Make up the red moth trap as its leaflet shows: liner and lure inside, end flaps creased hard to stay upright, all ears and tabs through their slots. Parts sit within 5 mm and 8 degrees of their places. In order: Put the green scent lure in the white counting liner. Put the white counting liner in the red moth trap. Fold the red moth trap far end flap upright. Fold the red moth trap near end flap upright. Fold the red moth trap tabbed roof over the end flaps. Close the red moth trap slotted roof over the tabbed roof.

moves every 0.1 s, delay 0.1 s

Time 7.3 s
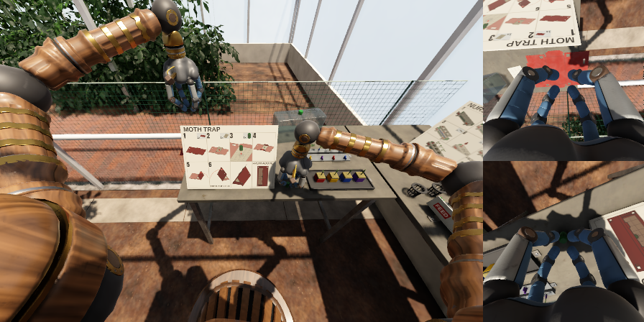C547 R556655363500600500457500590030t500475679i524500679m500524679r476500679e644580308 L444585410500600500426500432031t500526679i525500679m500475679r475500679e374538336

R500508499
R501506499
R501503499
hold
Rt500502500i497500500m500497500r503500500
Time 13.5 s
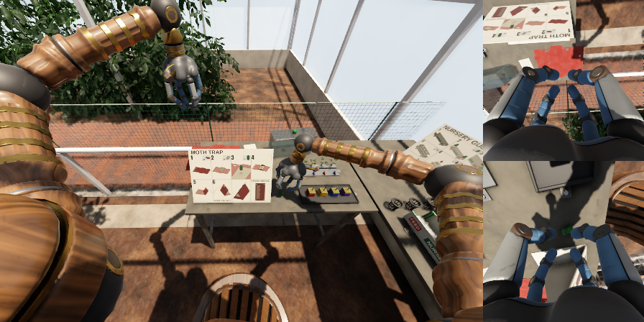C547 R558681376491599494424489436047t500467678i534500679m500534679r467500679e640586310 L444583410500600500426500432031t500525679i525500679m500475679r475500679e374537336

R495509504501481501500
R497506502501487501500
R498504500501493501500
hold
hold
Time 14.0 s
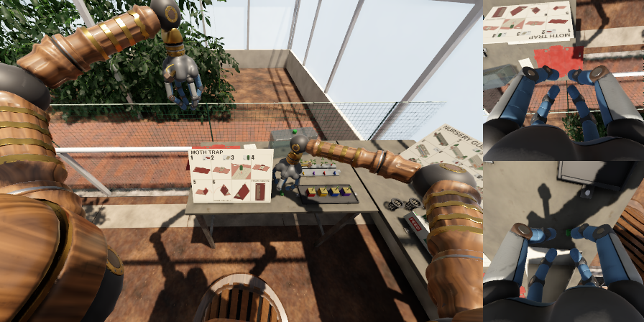C547 R556686378490599493444489418047t500467678i534500679m500534679r467500679e636589313 L444583410500600500426500432031t500525679i525500679m500475679r475500679e374537336

hold
R500502500
R500507500
R500512500e494505504
R500515500
R500513500
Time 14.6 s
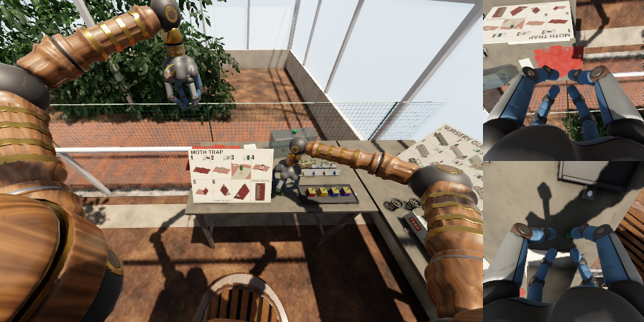C547 R556689379491599493444489418047t500467678i534500679m500534679r467500679e635590314 L444583410500600500426500432031t500525679i525500679m500475679r475500679e374537336

R500511499
R500509498
R501506498
R501503499
hold
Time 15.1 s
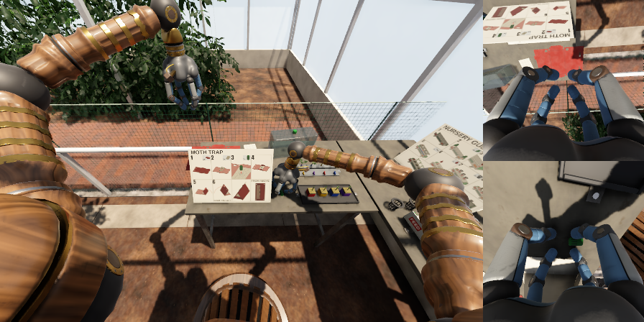C547 R556695379490599493444489418047t500467678i534500679m500534679r467500679e634594314 L444583410500600500426500432031t500525679i525500679m500475679r475500679e374537336

Rt500499501
R500500499t500501501i497500500m500497500r503500500
Rt500507501i491500500m500491500r509500500
Rt500511501i488500500m500488500r512500500
Rt500502499i495500498m500496498r505500498
Rt500506498i490500496m500490496r510500496
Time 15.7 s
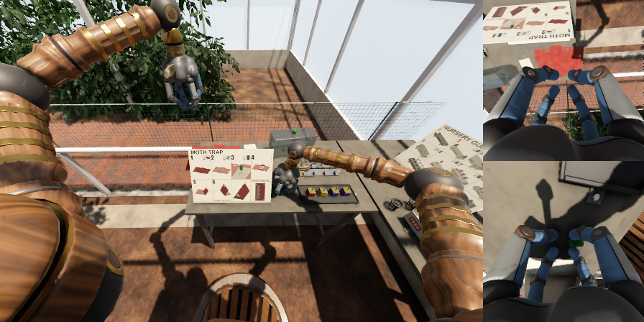C547 R556695379491599493444489418034t500474679i527500679m500527679r473500679e634594314 L444583410500600500426500432031t500525679i525500679m500475679r475500679e374537336

Rt500506497i490500495m500490495r510500495
Rm500490497
Ri493501498
Rr502500500
hold
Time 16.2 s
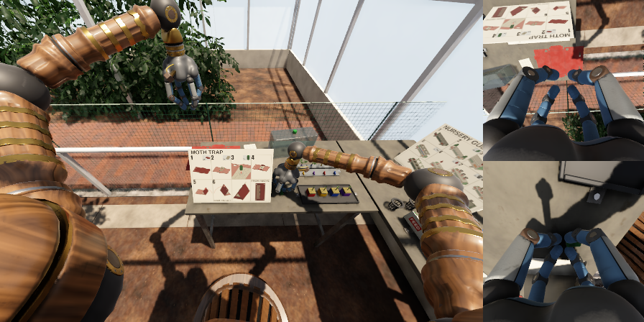C547 R556696379490599493444489418018t500482676i519497676m497519677r485500674e634594314 L444583410500600500426500432031t500525679i525500679m500475679r475500679e374537336

hold
hold
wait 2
R501497499
R501495499
R502491499
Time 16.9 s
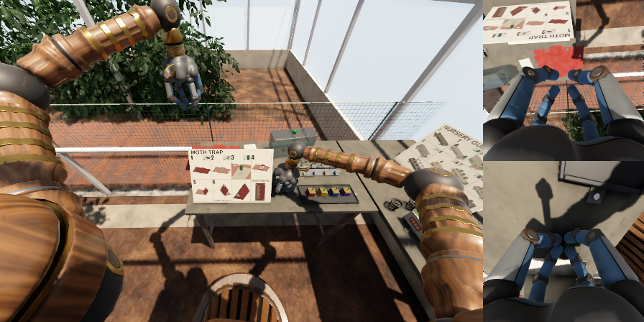C547 R556695379490599493444489418017t500482676i518497677m497519677r486500675e634594314 L444583410500600500426500432031t500525679i525500679m500475679r475500679e374537336

R503487499
R504485498501501500500
R504484497502501500500e505491498
R504485495505502500500e510489494
R504487492510503499500e515492488
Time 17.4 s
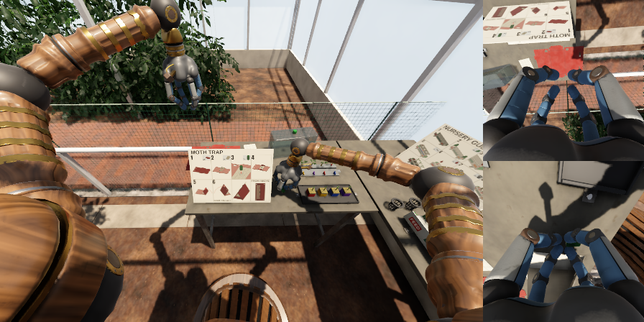C547 R557689379490599495443490418017t500482676i518497677m497519677r486500675e637590312 L444583410500600500426500432031t500525679i525500679m500475679r475500679e374537336

R504491489515504500500
R504493487518505500500
R503495486520506500500
R502496486522505500500
R501497487522504500500
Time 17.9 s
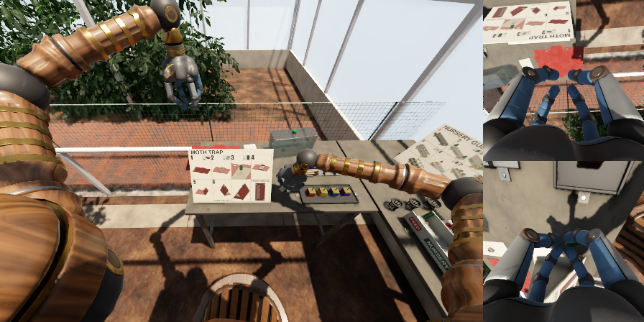C547 R559684375492597525436514424017t500482676i518497677m497519677r486500675e648589300 L444583410500600500426500432031t500525679i525500679m500475679r475500679e374537336

R502497488522504500500
R502498489523503500500
R501499489523503500500
R501499489523503499500
R501500490523503499500
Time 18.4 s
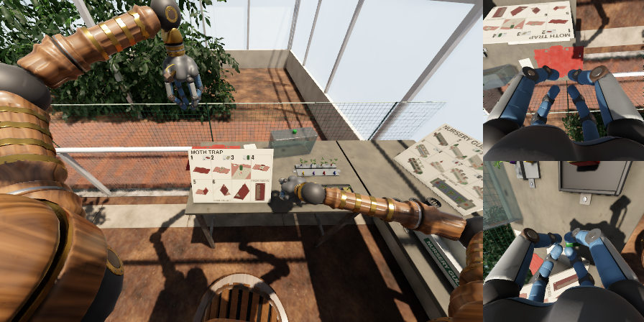C547 R560682370494577563431543441017t500482676i518497677m497519677r486500675e655606280 L444583410500600500426500432031t500525679i525500679m500475679r475500679e374537336

R501501490523503499500
R501502491521503499500
R501506493517502499500
R501510494513501498500
R500512496508501499500
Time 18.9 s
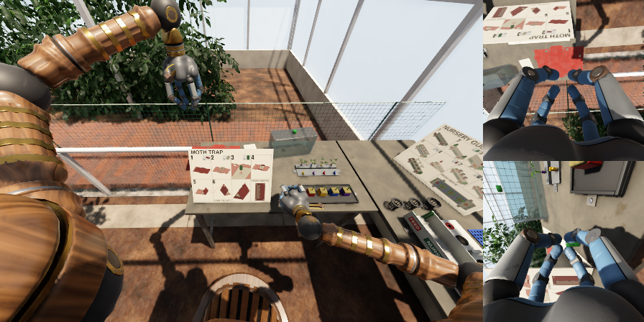C547 R560681366499547588429561466017t500482676i518497677m497519677r486500675e653626259 L444583411500600500426500432031t500525679i525500679m500475679r475500679e374538336

R500511498
R501509499
R501506499
hold
hold
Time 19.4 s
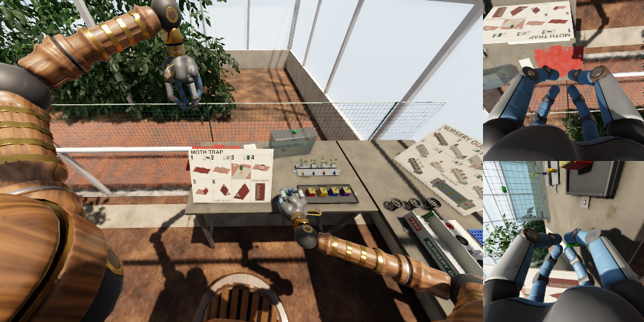C547 R560686365500541591429564471017t500482676i518497677m497519677r486500675e650631255 L444583411500600500426500432031t500525679i525500679m500475679r475500679e375538336

hold
R500501499
R500502499
R500504499501500500500
R500506499
R500507499
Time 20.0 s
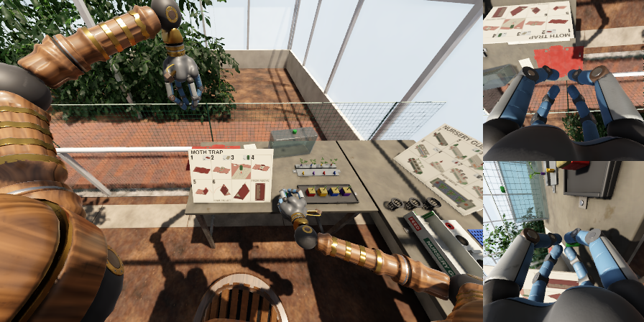C547 R561688365500541591429564471017t500482676i518497677m497519677r486500675e650631255 L444583411500600500426500432031t500525679i525500679m500475679r475500679e375538336

R500506499
R500505499
R500503499
R500502498
R500501497
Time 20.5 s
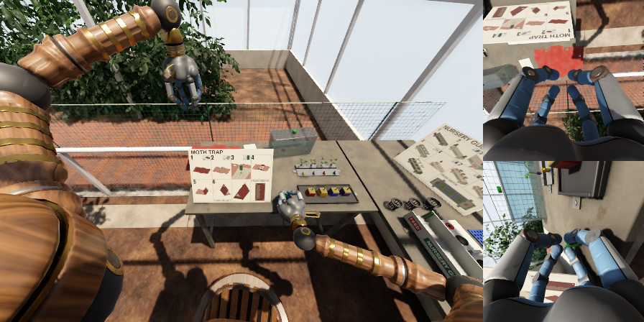C547 R560691365500540591429564471017t500482676i518496677m497518676r486500675e649633255 L444583411500600500426500432031t500525679i525500679m500475679r475500679e375538336

R500500496
R500500496
R500500496
R500500496
R501499497t500501500r501500499
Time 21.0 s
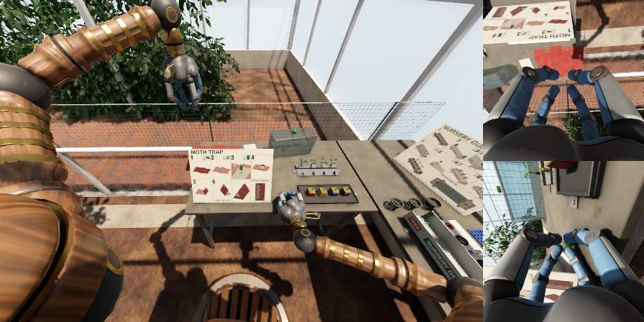C547 R560691364500541591429564471016t500482676i517496676m497517676r486500675e649633254 L444583411500600500426500432031t500525679i525500679m500475679r475500679e375538336

R501499497
Ri496503498r501500500
hold
Rt500497501i500503500m503500500r496500502
Rt500491502i508503501m503508501r489500503
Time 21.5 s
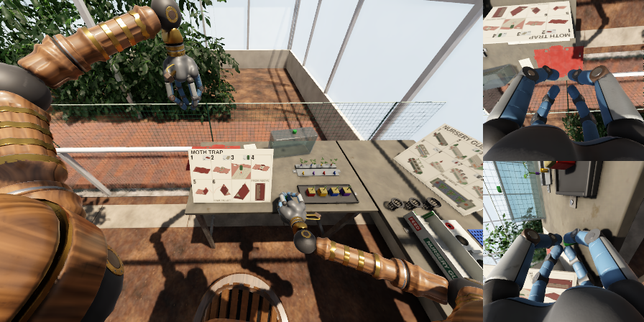C547 R560691363500541591429564471015t500483676i517497676m497517676r486500675e649633253 L444583411500600500426500432031t500525679i525500679m500475679r475500679e375538336

Rt500487503i513503503m503512503r484500504
Ri513502502m502513502r486500503
Rt500494501m501508502
hold
Ri503501501
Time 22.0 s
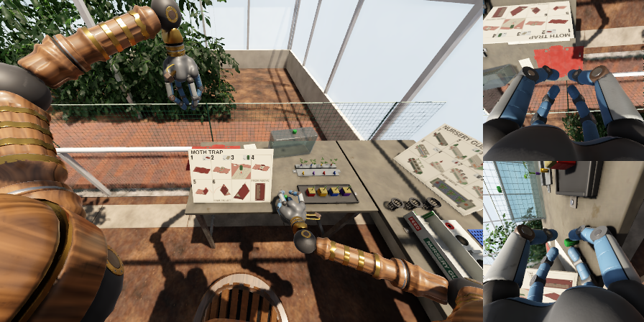C547 R560691363500541591429564471040t500469679i529499678m500529678r470500679e649633253 L444583411500600500426500432031t500525679i525500679m500475679r475500679e375538336

Ri503501501m500503501
R500500498
R500499496m501504501
R500498494i503502501
R500496492i503502501
R500494490499500500500
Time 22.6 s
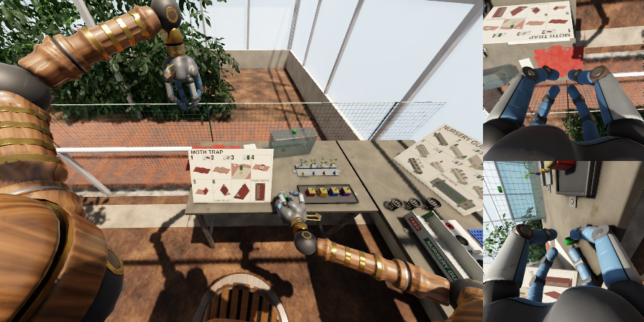C547 R560691361500541591429564471043t500469679i531500679m500532679r469500679e650632253 L444583411500600500426500432031t500525679i525500679m500475679r475500679e375538336

R500492490498500500500t500502500i498500500m500497500r503500500
R500490492494500500500t500505500i494499500m500494500r505500500e505492504
R500487496489500500500r505500500e506486513
R500485500483501501500t500504500i494499500m499494500r504500500e507481525
R500485503480502501500t500503499i495500498m499495498r505500498
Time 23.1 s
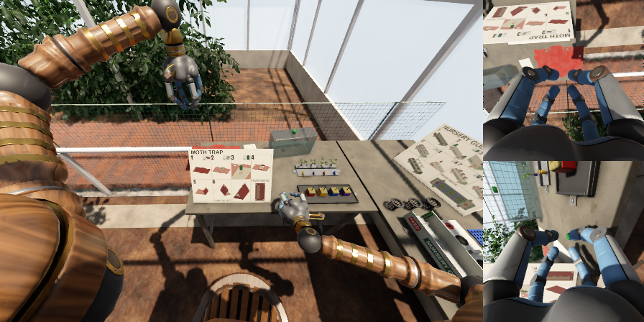C547 R561686358500552585429560463034t500474679i528500679m501528679r473500679e653628254 L444583411500600500426500432031t500525679i525500679m500475679r475500679e375538337

R499487504478503502500t500499500i499500499m500498499r501500499e500484535
R499489505477505503500t500501500i499500500r501500500e493493531
R500491506477507503500t500500501r499500501e490495533
R500493507476508504500e487494538
R500495508474509504500
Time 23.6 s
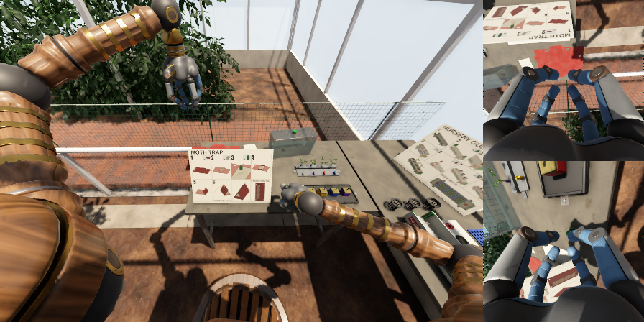C547 R561681360503583555422537449030t500475679i525500679m500525678r475500679e652621271 L444583411500600500426500432031t500525679i525500679m500475679r475500679e375538336

R500496508473510504500
R500497508474511505500
R500497507477509504500
R500497505481507503500
R500498504487505502500
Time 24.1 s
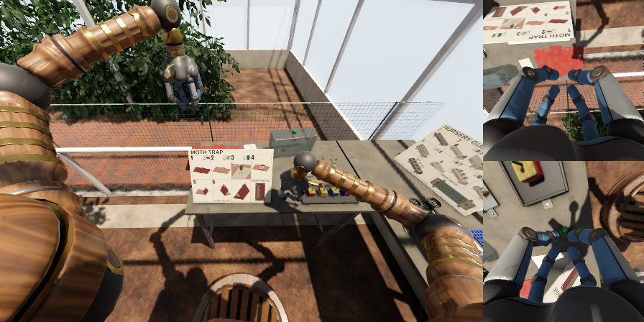C547 R560680363502599511412507453030t500475679i525500679m500525678r475500679e642618290 L444583410500600500426500432031t500525679i525500679m500475679r475500679e375537336

R501499502492504502500
hold
hold
hold
hold
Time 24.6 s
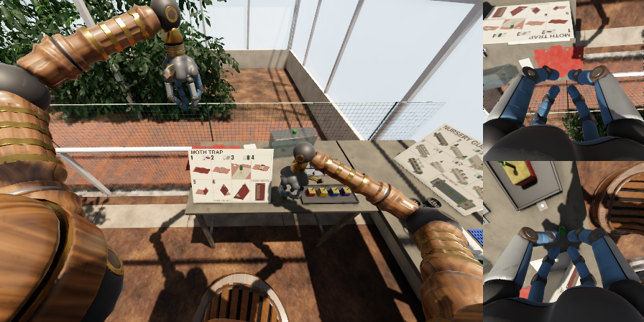C547 R560679363500600500410500457030t500475679i525500679m500525678r475500679e639617295 L444583410500600500426500432031t500525679i525500679m500475679r475500679e374537336

R500502499
R500506500
R500511500
R501514500
R501515501
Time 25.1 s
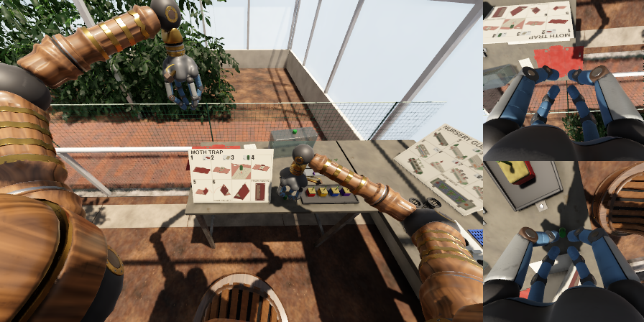C547 R560683364500600500410500457030t500475679i525500679m500525678r475500679e639618295 L444583410500600500426500432031t500525679i525500679m500475679r475500679e374537336

R500515501500500500500
R500513500
R500511499
R501510499
R501508499
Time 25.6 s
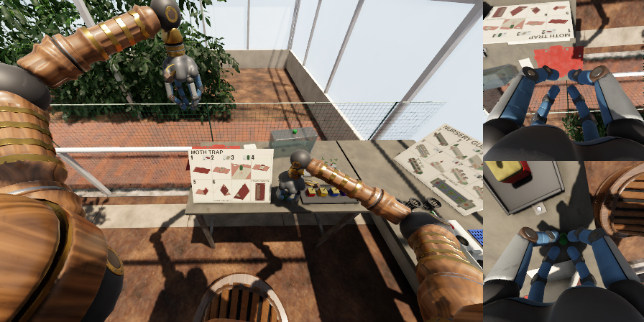C547 R560691365500600500410500457030t500475679i525500679m500525678r475500679e637622294 L444583410500600500426500432031t500525679i525500679m500475679r475500679e374537336

R500505499
R500503498
hold
hold
Rt500504500i497500500m500498501r503500500
Rt500506500i495500500m500493501r505500500
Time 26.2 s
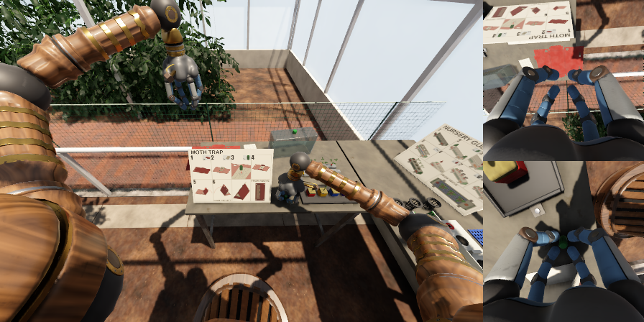C547 R560693364500600500410500457030t500475679i525500679m500525678r475500679e637623293 L444583410500600500426500432031t500525679i525500679m500475679r475500679e374537336

Ri495500500m500490500r505500500
Rt500506500i494500500m500494500r506500500
Rt500505500i494500500m500495500r506500500
Rt500502499i498500499m500498499r502500499
Rt500503498i495500497m500492496r505500497
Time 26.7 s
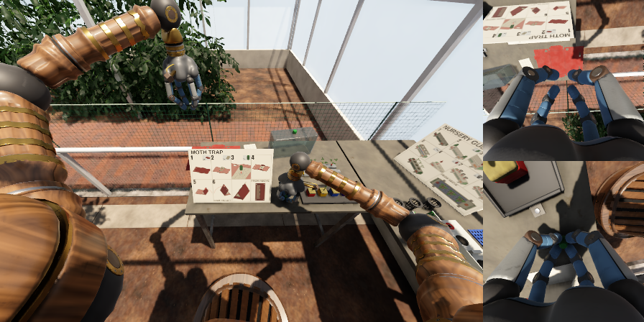C547 R560693364500600500410500457015t500483680i518500679m500518680r482500679e637623293 L444583410500600500426500432031t500525679i525500679m500475679r475500679e374537336

Rt500506496i492500494m500488493r509500494
Rt500507496i490500494m500487493r510500494
hold
Rt500507496i492500496
hold
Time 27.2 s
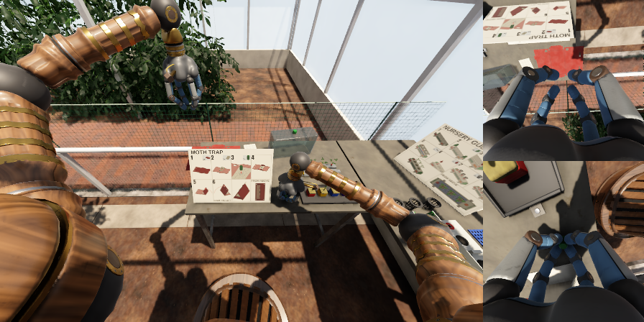C547 R560693364500600500410500457012t500484679i516500678m500516679r483500678e637623293 L444583410500600500426500432031t500525679i525500679m500475679r475500679e374537336

hold
R500498499
R500496499
R500492499
R501487499
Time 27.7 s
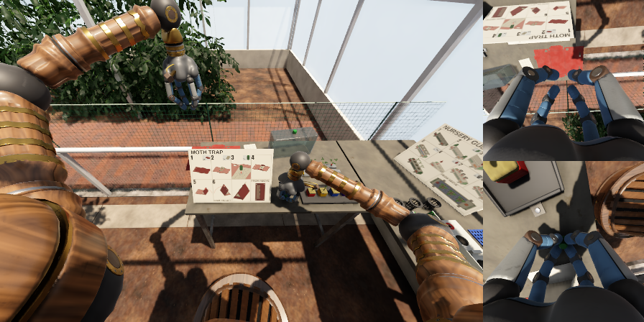C547 R560692364500600500410500457012t500484678i516500678m500516679r484500678e637623293 L444583410500600500426500432031t500525679i525500679m500475679r475500679e374537336

R501482499
R500477499
R500471499
R500466500e504482510
R500462499i492501496m500488493r508501496
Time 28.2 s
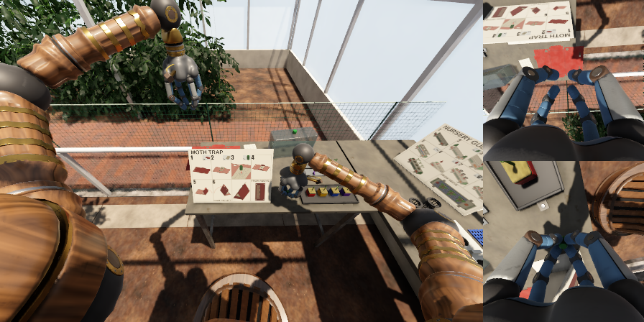C547 R560680364500600500410500457012t500484678i516500678m500516679r484500678e638619295 L444583410500600500426500432031t500525679i525500679m500475679r475500679e374537336

R501458499e506470514
R501457499e509461516
R500456499e507464514
R500457499e506461513
R500460499e505460512
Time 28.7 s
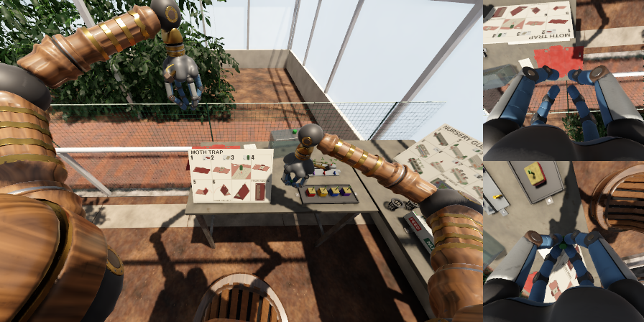C547 R560656364500600501410500457012t500484678i516500678m500516678r483500678e643602301 L444583410500600500426500432031t500525679i525500679m500475679r475500679e374538336

R501470499e502474508
R501481499
R501491499
hold
hold
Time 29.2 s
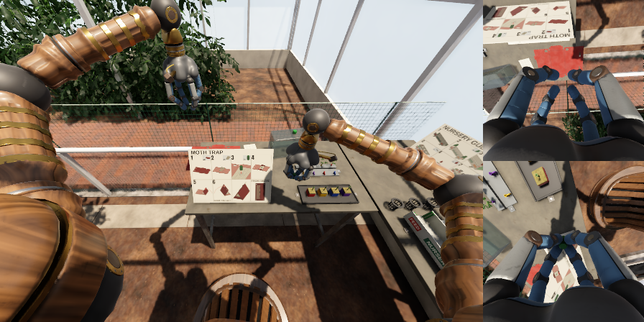C547 R560645364500600500410500457012t500484678i516500678m500516678r483500678e645589305 L444584410500600500426500432031t500525679i525500679m500475679r475500679e374538336

hold
hold
Re500494502
Re502482503
Re503472504
R500499499e503469504
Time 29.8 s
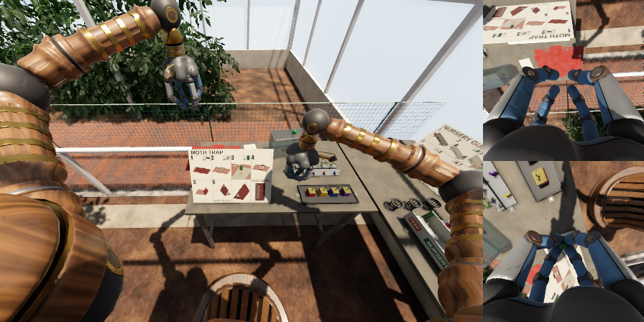C547 R560645364500600500410500457012t500484678i516500678m500516678r483500678e645586305 L444584410500600500426500432031t500525679i525500679m500475679r475500679e374538336

Rt500508496i493501497m499487493r508502496e501471504
Re501470503
Re501470502
Re499473503
Re497473503
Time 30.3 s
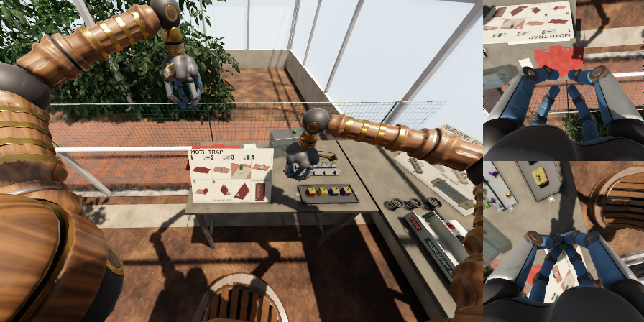C547 R560644364500600500410500457012t500484678i516500678m500516679r483500678e647564306 L444583410500600500426500432031t500525679i525500679m500475679r475500679e374537336

Re495472504
Re495471503
Re496477502
hold
hold
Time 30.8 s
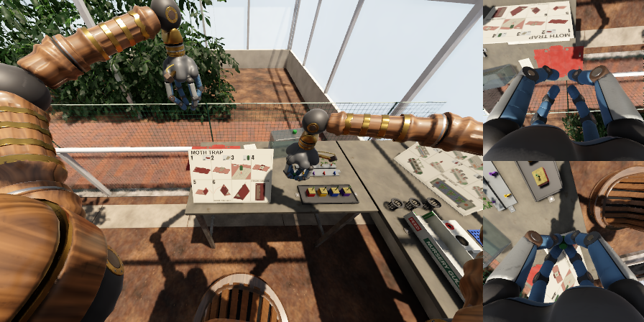C547 R560645365500600500410500457012t500484678i516500678m500516679r483500678e645552307 L444584410500600500426500432031t500525679i525500679m500475679r475500679e374538336

hold
hold
B503499501
B508497503
B514494505
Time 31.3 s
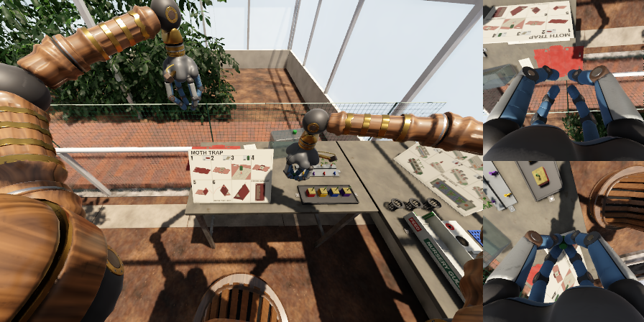C547 R560645365500600500410500457012t500484678i516500678m500516679r483500678e645552307 L444583410500600500426500432031t500525679i525500679m500475679r475500679e375538336

B520491506
B526489508
B531487510
Rt500508495i494500496m500486492r507502496 B535486511
B538485512
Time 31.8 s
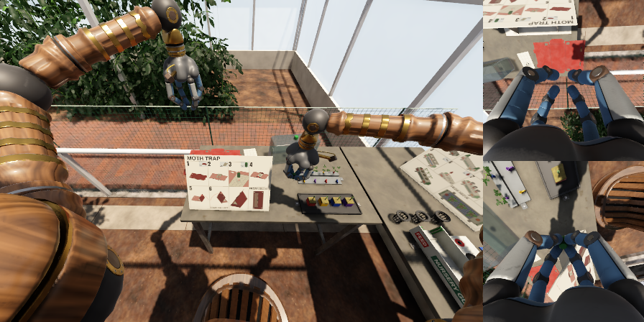C547 R560645365500600500410500457012t500484678i516500678m500516679r483500678e645552308 L444584411500600500426500432031t500525679i525500679m500475679r475500679e375538336

B540484513
B541483514
B542483514
B541483513
B540484513
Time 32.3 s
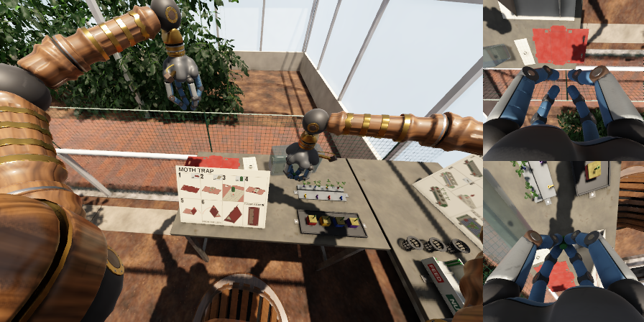C547 R560645365500600500410500457012t500484678i516500677m500516678r483500678e644552304 L444584410500600500426500432031t500525679i525500679m500475679r475500679e374538334

B538484513
B535485511
B531487510
B527490509
Ri494501498 B521491507
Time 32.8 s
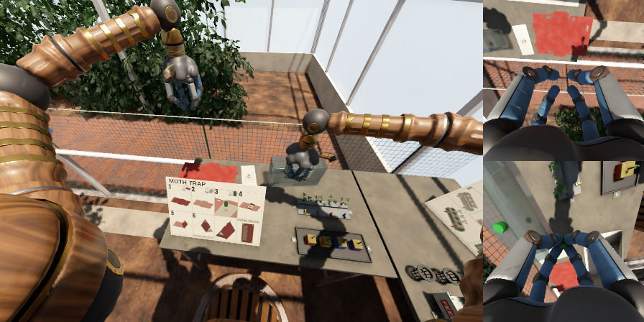C548 R560645364500600500410500457012t500484678i516500677m500516678r483500678e644552305 L444584410500600500426500432031t500525679i525500679m500475679r475500679e373537334

B515493505
B510496503
hold
hold
hold
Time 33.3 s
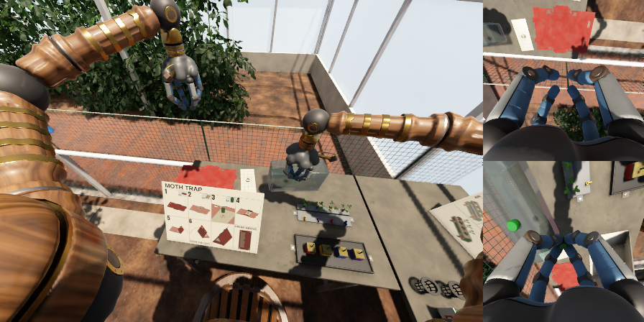C548 R560645364500600500410500457012t500484678i516500678m500516678r483500678e645552306 L444583410500600500426500432031t500525679i525500679m500475679r475500679e374537335

hold
hold
hold
hold
Ri494501497m500485491
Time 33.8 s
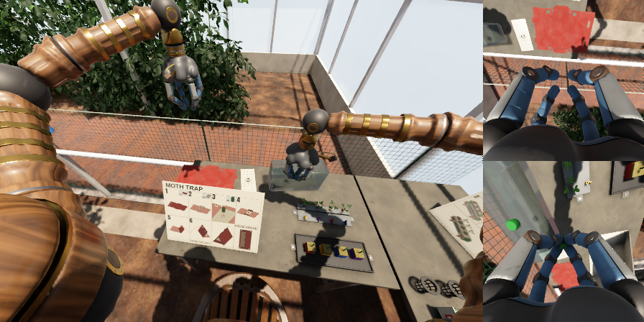C547 R560645365500600500410500457012t500484678i516500678m500516678r483500678e645552307 L444584410500600500426500432031t500525679i525500679m500475679r475500679e374538336

hold
hold
R500499499500501500500 L504504498e504496502
R500499499500503500500 L509511497e505491501
R501499499500505500500 L515519495e506498504
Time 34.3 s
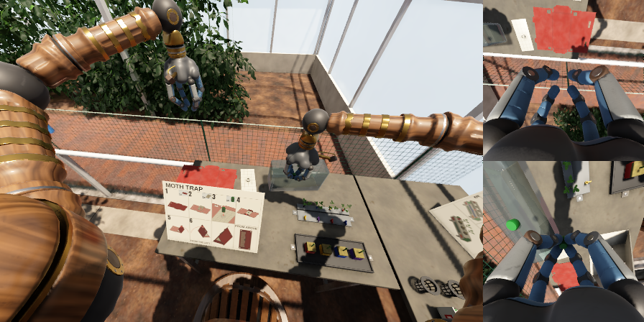C547 R560645365500600500409500459012t500484678i516500678m500516678r483500678e645552307 L446586410500600500426500432031t500525679i525500679m500475679r475500679e375535335

R501499499500507500500 L522527493e508509509
R501498499500509500500 L529537491e510517513
R500498499500511500500 L534544490e513522516
R500498499500512500500 L537548490e516526518
R500498499500512500500r506501497 L538550489e519527519
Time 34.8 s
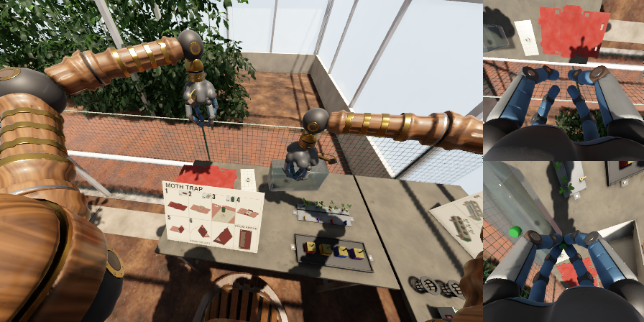C547 R560644365500600500403500474012t500484678i516500678m500516678r483500678e645551307 L460605407500600500426500432031t500525679i525500679m500475679r475500679e378541340

R501497499500512500500 L539550489e521528519
R501498498500512500500 L539550489e522530518
R500498498500512500500 L538551489e524529517
R500498499500513500500 L538550489e527528517
R500497499500513500500 L537549490e529529516
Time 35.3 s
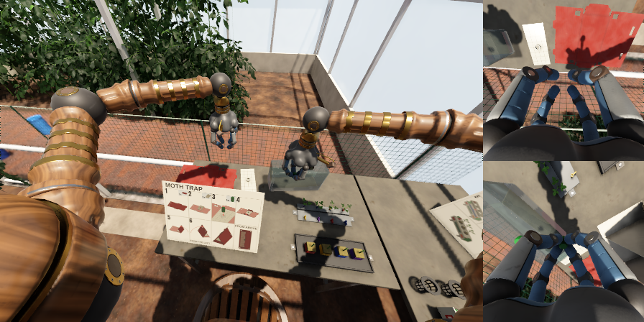C547 R560643364500600500400500498012t500484678i516500678m500516678r483500678e644550307 L482634401500600499426499432031t500525679i525500679m500475679r475500679e389555350

R500498499500512500500e498502502 L536549490e529533514
R500498498500512500500 L532548491e528540511
R500497499500512500500 L528543492
R499498499500510500500 L523541492
R499499498500508500500 L519539494
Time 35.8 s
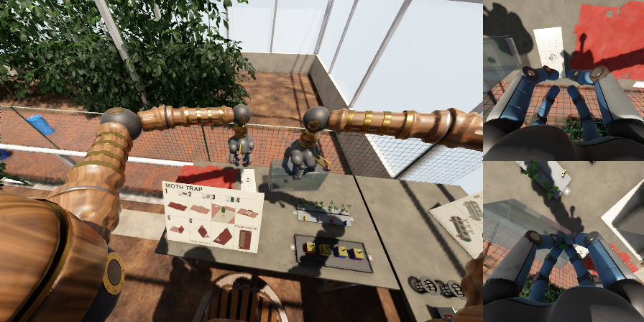C547 R560643364500600500402500522012t500484678i516500678m500516678r483500678e644549307 L500662397500600499426499432031t500525679i525500679m500475679r475500679e404574356

R499499498500506500500 L516536495e518521503
R500499499500504500500 L513532496e515516502
L510526496
L508521497
L505515497
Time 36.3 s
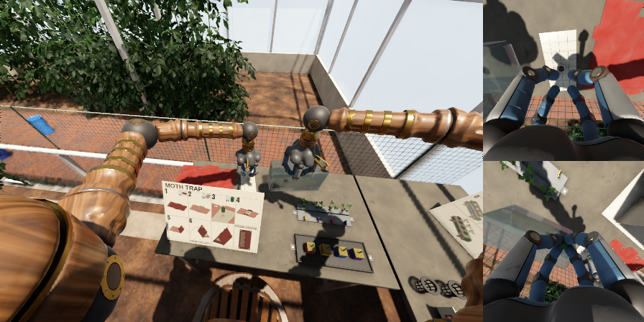C547 R560642364500600500405500530012t500484678i516500678m500516678r483500678e644549307 L508680395500600499426500432031t500525679i525500679m500475679r475500679e413585358

R499499499 L502508498
L501503499
hold
hold
R499499499501501500500
hold
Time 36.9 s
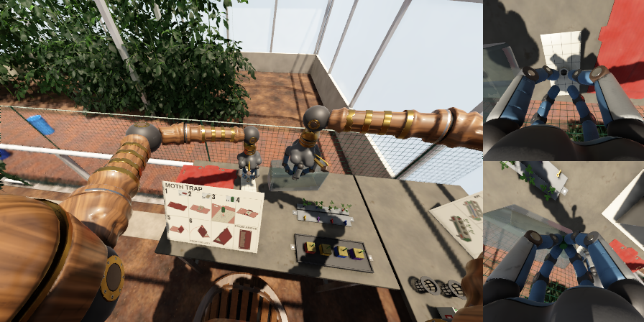C547 R560642364500600500405500530012t500484678i516500678m500516678r483500678e644549307 L509683395500600500426500432031t500525679i525500679m500475679r475500679e415588358

R499499499500500500500 L499499499
L498499500
hold
hold
hold
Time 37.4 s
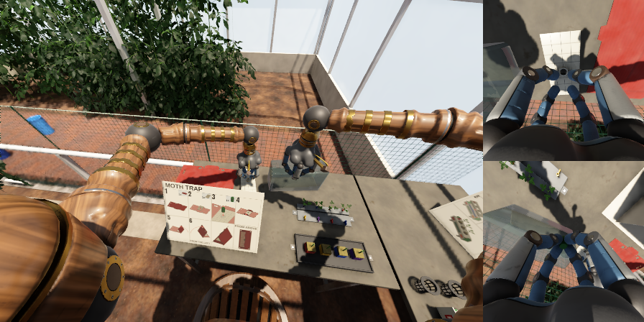C547 R560642364500600500405500530012t500484678i516500678m500516678r483500678e644549307 L509683395500600500426500432031t500525679i525500679m500475679r475500679e414588358

L500502499
L500505499
L500508499
L500511499
L499513499
L499513499e505506500
